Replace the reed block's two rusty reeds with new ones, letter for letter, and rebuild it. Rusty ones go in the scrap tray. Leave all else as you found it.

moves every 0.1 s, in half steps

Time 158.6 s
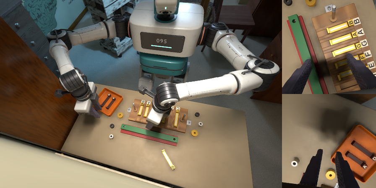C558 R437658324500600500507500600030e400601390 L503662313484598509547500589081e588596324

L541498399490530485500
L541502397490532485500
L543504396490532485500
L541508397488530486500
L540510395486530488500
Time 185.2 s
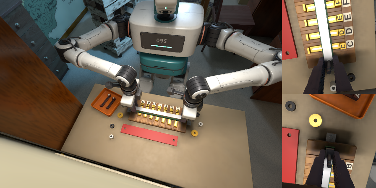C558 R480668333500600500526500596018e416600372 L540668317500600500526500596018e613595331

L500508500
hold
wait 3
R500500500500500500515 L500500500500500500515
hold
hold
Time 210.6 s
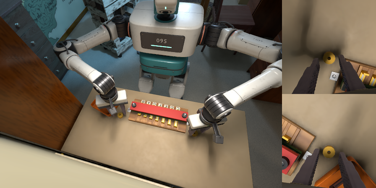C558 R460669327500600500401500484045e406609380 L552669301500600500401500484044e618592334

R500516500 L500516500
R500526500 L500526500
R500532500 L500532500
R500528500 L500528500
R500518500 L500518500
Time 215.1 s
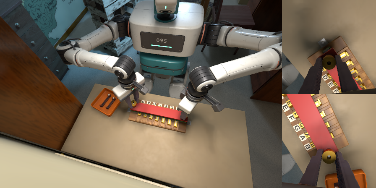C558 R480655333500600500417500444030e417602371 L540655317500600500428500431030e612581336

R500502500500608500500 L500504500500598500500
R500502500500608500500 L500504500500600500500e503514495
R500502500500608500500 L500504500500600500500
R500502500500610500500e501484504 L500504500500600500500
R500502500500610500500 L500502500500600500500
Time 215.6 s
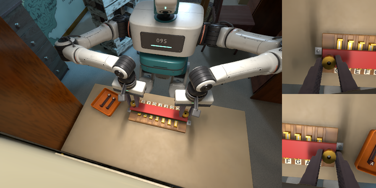C558 R480655333500600500409500542030e417597372 L540655317500600500401500517030e613585334

R500502500500608500500 L500502500500600500500
R500502500500608500500 L500502500500600500500e503514495
R500502500500610500500 L500502500500600500500
R500502500500610500500e503478506 L500502500500600500500
R500502500500610500500 L500502500500600500500
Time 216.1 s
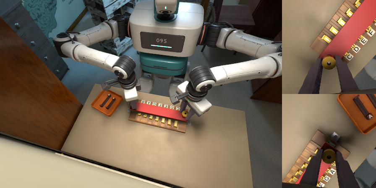C558 R480655333500600500490500599030e417593373 L540655317500600500456500590030e613589333

R500502500500610500500 L500502500500600500500e501512496
R500502500500608500500 L500502500500598500500
R500502500500608500500 L500502500500598500500
R500502500500610500500 L500502500500598500500
R500502500500610500500e505478507 L500502500500598500500e500510498
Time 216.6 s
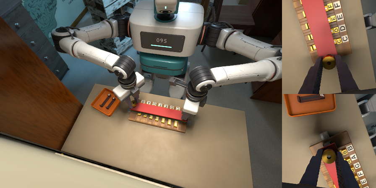C558 R480655333500600500581500559030e417589374 L540655317500600500546500589030e613593331

R500500500500610500500 L500502500500598500500
R500500500500610500500 L500502500500600500500
R500500500500608500500 L500502500500600500500
R500500500500608500500 L500502500500598500500e500506498
R500500500500610500500 L500502500500598500500
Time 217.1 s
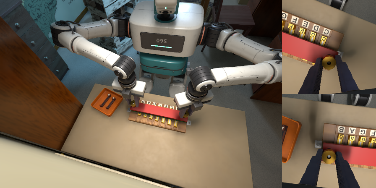C558 R480655333500600500592500461030e419583376 L540655317500600500599500515030e613596331

R500500500500610500500e509472509 L500502500500598500500
R500500500500610500500 L500502500500598500500
R500500500500608500500 L500502500500598500500
R500500500500608500500 L500502500500600500500
R500500500500610500500 L500502500500600500500e498506498
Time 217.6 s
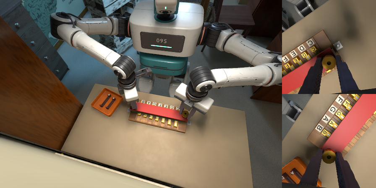C558 R480655333500600500513500401030e421576379 L540655317500600500570500429030e613600330

R500500500500602500500 L500502500500592500500
R500500500500562500500 L500502500500556500500
R500500500500522500500 L500500500500520500500
hold
hold
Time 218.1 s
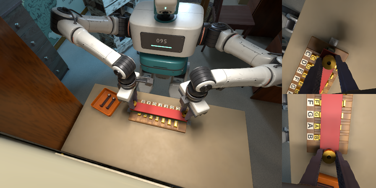C558 R480655333500600500464500407030e423573380 L540655317500600500533500406030e613600329

R500500500500500500510 L500502500500500500510
hold
hold
hold
hold
hold
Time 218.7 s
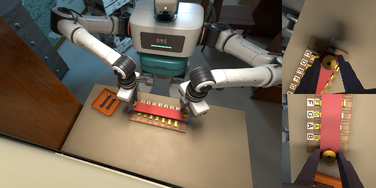C558 R480655333500600500464500407040e423573380 L540656317500600500533500406040e613600329

R500500500500492500500 L500500500500492500500
R500500500500454500500e497504496 L500500500500454500500
R500500500500412500500 L500498500500412500500
R500500500500394500500 L500500500500394500500
R500502500500392500500 L500500500500392500500
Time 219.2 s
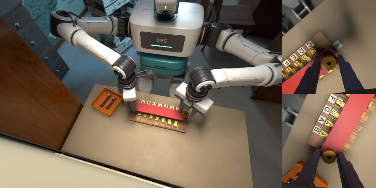C558 R480655333500600500519500402040e421576378 L540656317500600500577500437040e613599330

R500500498500392500500 L500500500500390500500e501486504
R500500500500390500500 L500500500500390500500
R500500500500390500500 L500500500500392500500
R500500500500392500500e493518495 L500500500500392500500e501484504
R500500500500392498500 L500500500500390500500
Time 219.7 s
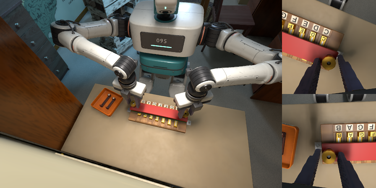C558 R480655333500600500594500466040e419583376 L540656317500600500594500534040e613595331

R500500500500390498500 L500498500500390500500
R500500500500390500500 L498500500500390502500e503486506
R500500500500392500500 L500500500500390502500
R500500500500392500500e497514496 L500500500500392500500
R500500500500390500500 L500500500500392500500
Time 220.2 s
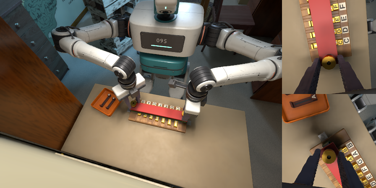C558 R480655333500600500577500564040e418589375 L540656317500600500518500598040e613592332

R500500500500390500500 L500500500500390500500e499482506
R500500500500392500500 L500498500500390500500
R500500500500392500500 L500498500500392500500
R500500500500390500500 L500500500500392500500
R500502500500390500500e497512496 L500502500500390500500e499480506
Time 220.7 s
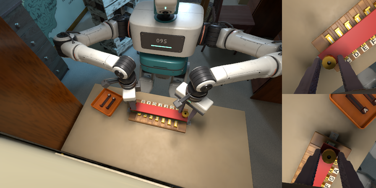C558 R480655333500600500495500600040e417594373 L540655317500600500431500573040e613588333

R500500500500392500500 L500500500500390500500
R500500500500392500500 L500498500500392500500
R500500500500390500500 L500500500500392500500
R500500500500390500500 L500500500500390500500e495480509
R500500500500392500500e500510498 L500500500500390500500
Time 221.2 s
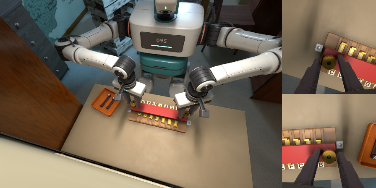C558 R480655333500600500407500536040e416598372 L540655317500600500405500468040e613583335

R500500500500392500500 L500500500500392500500
R500500500500390500500 L500500500500392500500
R500500500500390502500 L500500500500390498500
R500500500500398502500 L500500500500398500500e491476509
R500500500500438500500 L500500500500438500500
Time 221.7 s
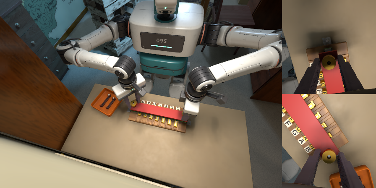C558 R480655333500600500420500440040e417602371 L540655317500600500478500402040e611577337

R500500500500478500500 L500500500500478500500
L500500500
hold
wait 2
R500500500500500500460 L500500500500500500460
hold
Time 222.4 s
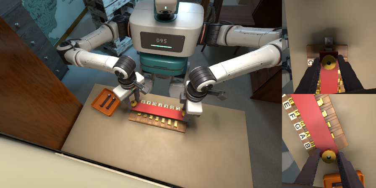C558 R480655333500600500426500432040e417602371 L540655317500600500488500401040e611576338

hold
hold
hold
hold
R500500500500526500500 L500500500500526500500
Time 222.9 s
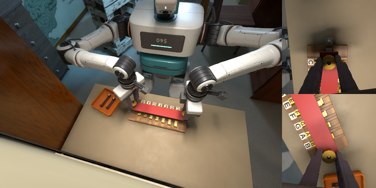C558 R480655333500600500425500434030e417602371 L540655317500600500485500401030e611576338

R500500500500570500500e499486504 L500500500500570500500
R500500500500598500500 L500500500500600500500
R500500500500608500500 L500500500500608500500
R500500500500610500500 L500500500500608500500
R500500500500610500500 L500500500500608500500e503516493
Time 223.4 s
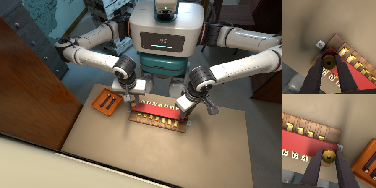C558 R480655333500600500402500522030e417599372 L540655317500600500411500454030e612582335

R500500500500608500500 L500500500500610500500
R500500500500608500500e499482506 L500500500500610500500
R500500500500610500500 L500502500500610500500
R500502500500610500500 L500502500500608500500e501514494
R500502500500610500500 L500502500500608500500
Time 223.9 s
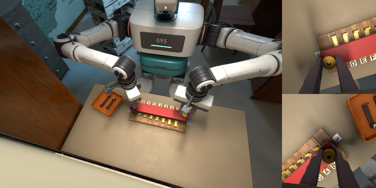C558 R480655333500600500470500595030e417595373 L540655317500600500415500553030e613586334

R500502500500610500500 L500502500500610500500
R500502500500608500500 L500502500500610500500
R500502500500608500500e503480506 L500502500500610500500e501512496
R500502500500610500500 L500502500500610500500
R500502500500610500500 L500502500500608500500
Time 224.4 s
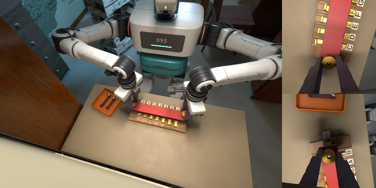C558 R480655333500600500567500574030e417590374 L540656317500600500503500600030e614591332

R500502500500610500500 L500502500500608500500
R500502500500610500500e507478505 L500502500500610500500e500512498
R500502500500608500500 L500502500500610500500
R500502500500608500500 L500502500500610500500
R500502500502610500500 L500502500500610500500
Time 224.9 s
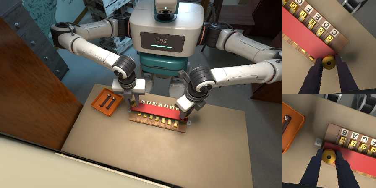C558 R480656333500600500598500480030e418585376 L540656317500600500588500548030e613595331

R500502500500610500500e509476507 L500502500500608500500e499508496
R500502500500608500500 L500502500500608500500
R500502500500608500500 L500502500500610500500
R500502500500610500500 L500502500500610500500
R500502500500610500500e511474508 L500502500500610500500e500508498
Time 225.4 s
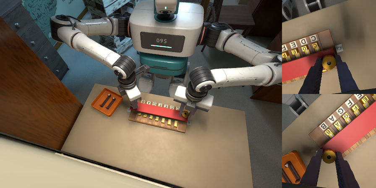C558 R480656333500600500533500405030e420579378 L540656317500600500586500449030e613599330

R500502500500610500500 L500502500500610500500
R500502500500608500500 L500502500500608500500
R500502500500584500500 L500502500500584500500
R500502500500540500500 L500502500500540500500
R500502500500510500500 L500502500500510500500
